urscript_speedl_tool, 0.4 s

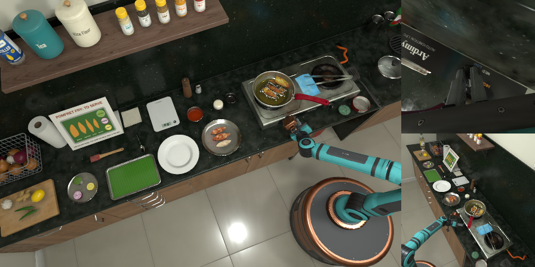R 490 1432 675, -1 43 90, -71 64 -31, 9. Base. Camera 1498, -5 92 39, 100 6 0

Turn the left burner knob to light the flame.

speedl(in_tool([0.000, -0.001, -0.003, 0.32, -0.05, -0.92]), a=5)
rq_move(238)
set_base([0.000, 0.000, 0.000])
